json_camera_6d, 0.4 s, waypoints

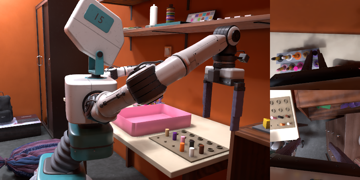R 267 94 749, -2 98 17, 30 17 -94, 128. L 192 52 1805, 29 85 45, 68 14 -72, 19. Base. Camera 463, 2 -98 -17
{"right": {"position": [0.267, 0.094, 0.749], "rotation": [0.953, -0.032, 0.300, 0.301, 0.171, -0.938], "gripper": 0.128}, "left": {"position": [0.192, 0.052, 1.805], "rotation": [0.672, -0.515, 0.532, 0.679, 0.143, -0.720], "gripper": 0.019}, "base": [0.000, 0.000, 0.000]}

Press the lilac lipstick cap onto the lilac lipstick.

{"right": {"position": [0.266, 0.094, 0.748], "rotation": [0.953, -0.033, 0.300, 0.301, 0.171, -0.938], "gripper": 0.128}, "left": {"position": [0.191, 0.053, 1.805], "rotation": [0.673, -0.512, 0.534, 0.679, 0.142, -0.720], "gripper": 0.035}, "base": [0.000, 0.000, 0.000]}
